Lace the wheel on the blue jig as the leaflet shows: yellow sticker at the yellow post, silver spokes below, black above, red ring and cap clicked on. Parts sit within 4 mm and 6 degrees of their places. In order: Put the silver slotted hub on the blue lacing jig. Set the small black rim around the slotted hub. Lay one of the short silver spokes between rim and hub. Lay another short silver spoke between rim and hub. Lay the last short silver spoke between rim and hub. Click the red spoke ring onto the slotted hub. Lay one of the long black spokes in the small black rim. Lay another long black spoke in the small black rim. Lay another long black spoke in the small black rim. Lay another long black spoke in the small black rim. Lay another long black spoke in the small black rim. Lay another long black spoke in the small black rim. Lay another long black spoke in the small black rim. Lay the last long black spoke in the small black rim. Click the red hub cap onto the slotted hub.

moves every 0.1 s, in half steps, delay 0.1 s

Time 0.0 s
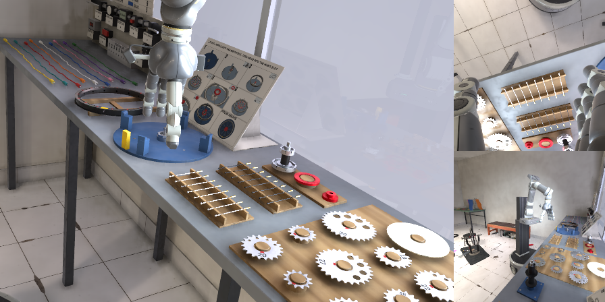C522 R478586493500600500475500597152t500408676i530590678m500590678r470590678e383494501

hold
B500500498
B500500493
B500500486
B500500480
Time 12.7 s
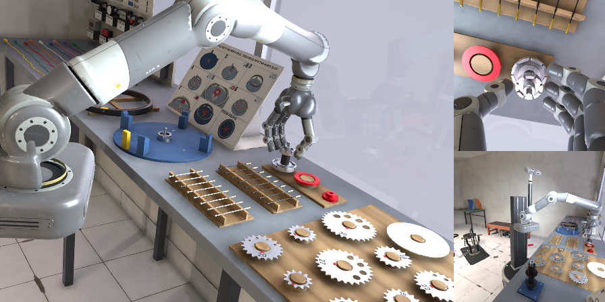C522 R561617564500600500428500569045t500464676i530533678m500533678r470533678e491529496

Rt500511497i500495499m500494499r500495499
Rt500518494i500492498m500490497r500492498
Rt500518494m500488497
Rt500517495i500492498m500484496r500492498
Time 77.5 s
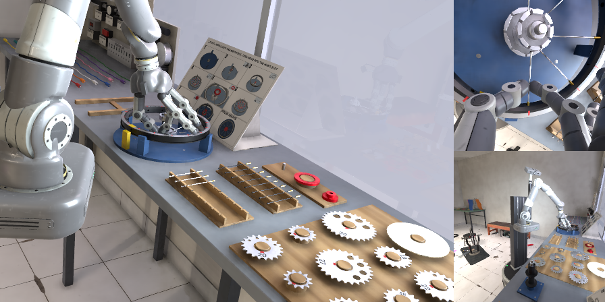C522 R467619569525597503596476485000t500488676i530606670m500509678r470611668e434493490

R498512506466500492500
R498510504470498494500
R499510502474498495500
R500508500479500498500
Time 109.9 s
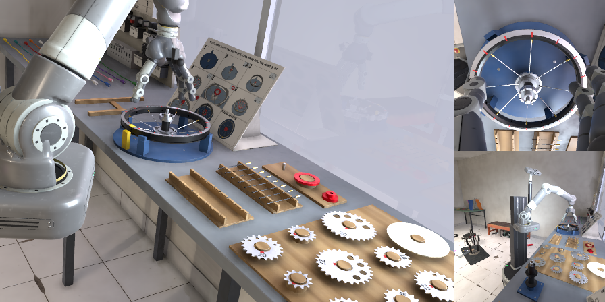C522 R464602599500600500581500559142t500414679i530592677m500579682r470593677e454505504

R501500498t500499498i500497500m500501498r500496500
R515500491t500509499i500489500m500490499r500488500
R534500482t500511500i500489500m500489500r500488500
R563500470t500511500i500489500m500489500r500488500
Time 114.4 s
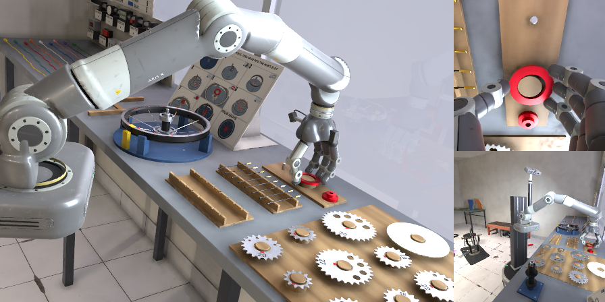C522 R574628544503600502581496559066t500458675i530534677m500547678r470535677e497531485

R500494500t500514498i500496500m500484498r500496500
R500482500t500512499i500499500m500486499r500498500
R495460502500498500500t500510499m500487499r500499500
R485438505500496500500t500508499i500501500m500488499r500501500
R461434516500494500500t500506499m500489499
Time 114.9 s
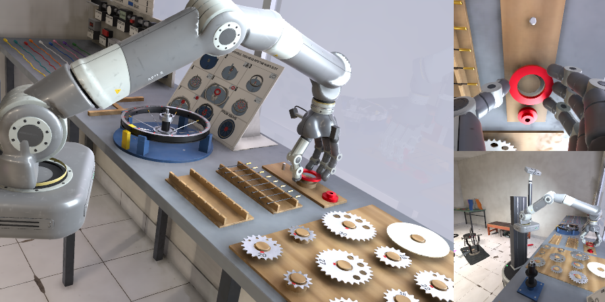C522 R574624545503600502581496559066t500457676i530535677m500547678r470535677e496529485

R426446532500490500500
R400460542500490500500t500505499
R392466545499490502500m500487498
R392466543499490502500t500506499m500486498
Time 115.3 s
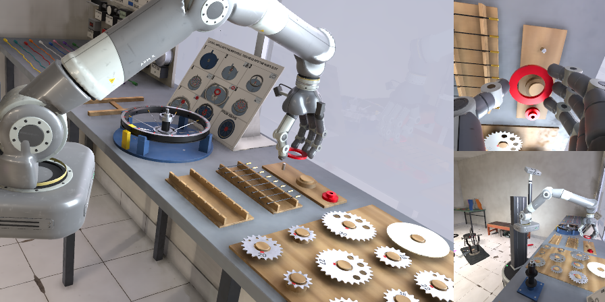C522 R559612551503600503577496564067t500457676i530535677m500547679r470536677e487517484

R394468544499490502500
R392468545500490500500t500508499e454464500
R392470545499488502500
R392476543499490502500
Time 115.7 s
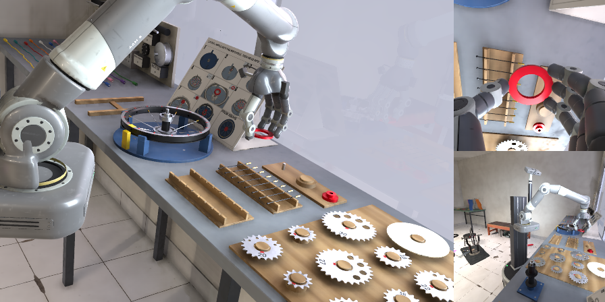C522 R535605561504600503571495570067t500456676i530535677m500546678r470536677e475507484

R392484545499490502500
R389490546499490502500
R391496547499490502500
R391498547500488500500
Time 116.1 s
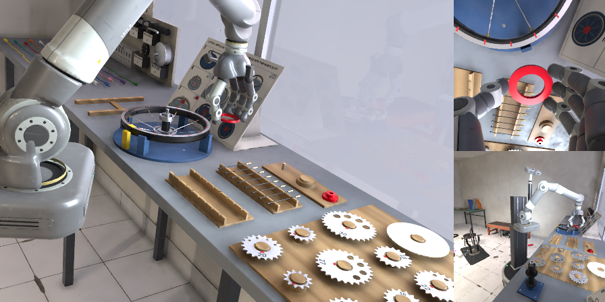C522 R511601571503600503566496575067t500456676i530535677m500546678r470536677e465502486

R389500546500488500500
R390500545500490500500
R392502545499490502500
R405512540499490502500
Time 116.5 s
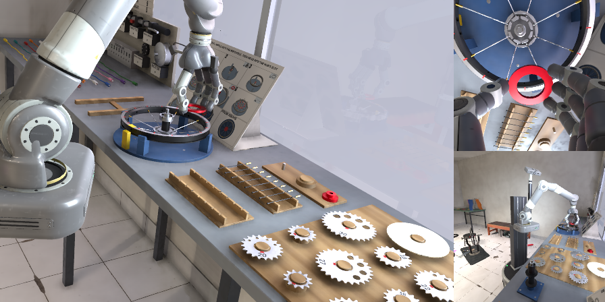C522 R487601581503600503559496581067t500456676i530535677m500546678r470536677e458500490

R431530529501490503500
R459542515502492501500
R484542506502496501500
R497530501
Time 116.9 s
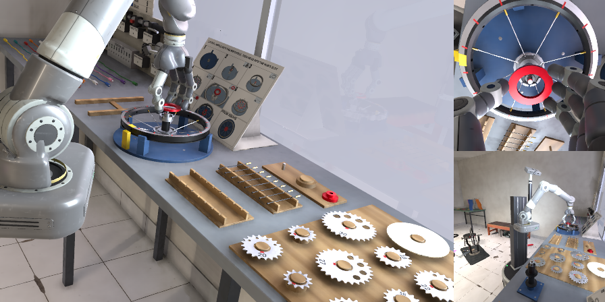C522 R471607588502600502553497584067t500456676i530535677m500546678r470536677e456501495

R501514498500498500500
hold
hold
hold
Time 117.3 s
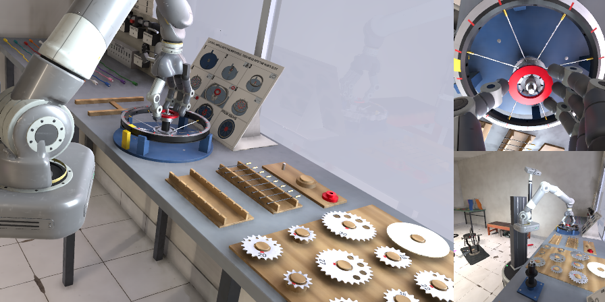C522 R470611588502600503552497585067t500456676i530535677m500546678r470536677e457502497

R503500499504500500500
R501502498507500499500
R501504498
R500506500
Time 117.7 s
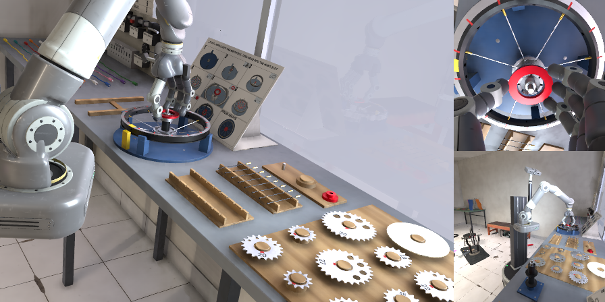C522 R471611588503600505552494585067t500456676i530535677m500546678r470536677e456501495

R500508500
R500508500
hold
hold
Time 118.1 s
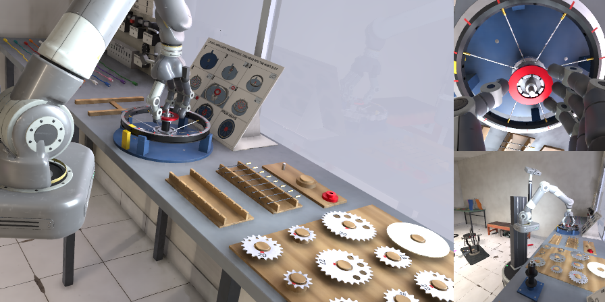C522 R471612588503600506552494585067t500456676i530535677m500546678r470536677e456502496

hold
hold
R500510500
R500524500
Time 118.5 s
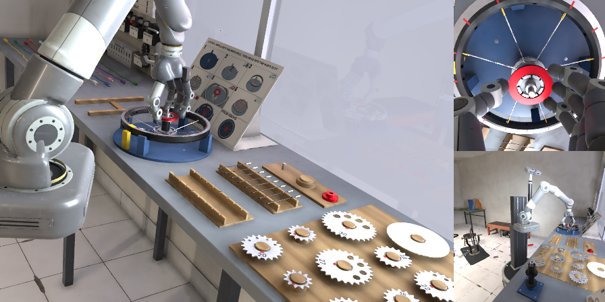C522 R471613588503600506552494585067t500456676i530535677m500546678r470536677e457502496

R500534500
R499536497
R499532497
R501526498
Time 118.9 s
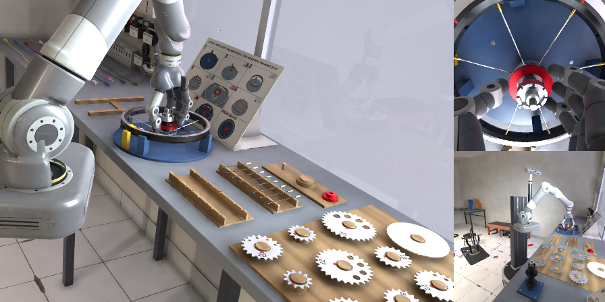C522 R470620588503600505552494585067t500456676i530535677m500546678r470536677e458504498

R500520500e511508505
R500516500
hold
Rm500488499
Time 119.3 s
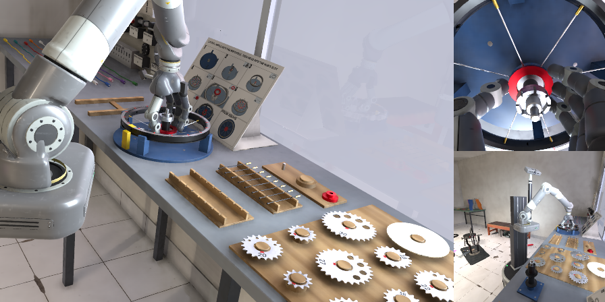C522 R471623588503600506552493585067t500456676i530535677m500546678r470536677e460505499

R500506500
R500502500
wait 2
R502500501t500506499m500490499
R502496501t500502500m500497500
R502488501t500499500i500501500m500501500r500501500
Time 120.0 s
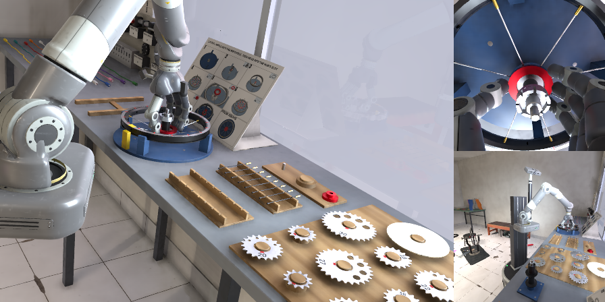C522 R471623588503600506552494585067t500456676i530535677m500546678r470536677e460505499

R502476501500496500500t500498500i500503500m500502500r500503500
R499458502498476499500t500497500i500504500m500504500r500504500
R499448502496456500500t500495500i500508500m500506500r500508500
R502438501493440501500t500494500i500511501r500511501
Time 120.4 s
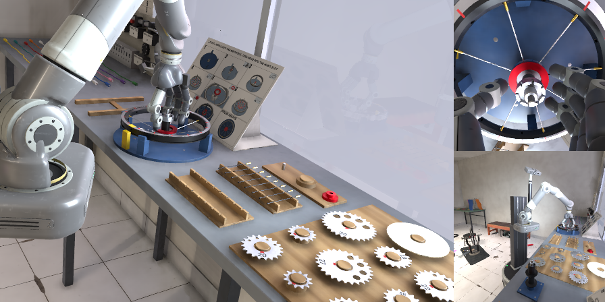C522 R471616589503600505541494591072t500454676i530538677m500549678r470539677e459504497

R502432501492434503500m500501500
R500444500493446501500i500506501m500498500
R500464500496464500500
R500484500497482501500r500501500
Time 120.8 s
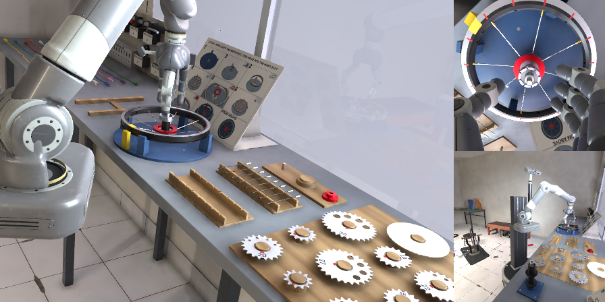C522 R471604589500600501499499600079t500449676i530548678m500551678r470548678e460503495

hold
R500500500
hold
Ri500501500r500501500
